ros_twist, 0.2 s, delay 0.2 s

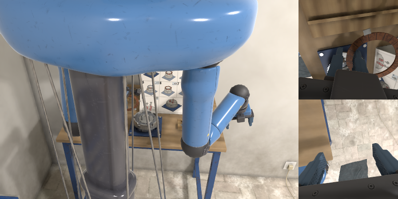R 475 -344 133, 35 -11 -93, 34 -91 23, 94. L 379 222 114, 22 4 -97, 97 5 22, 23. Base. Camera -590 -348 920, 76 33 -56, 41 -91 1

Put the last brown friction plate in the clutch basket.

right_twist: {linear: {x: 0.000, y: 0.000, z: 0.000}, angular: {x: 0.00, y: 0.00, z: 0.00}}
right_gripper: {position: 0.094}
left_twist: {linear: {x: -0.018, y: -0.169, z: -0.043}, angular: {x: -0.01, y: 0.45, z: -0.38}}
left_gripper: {position: 0.000}
cmd_vel: {linear: {x: 0.000, y: 0.000}, angular: {z: 0.00}}
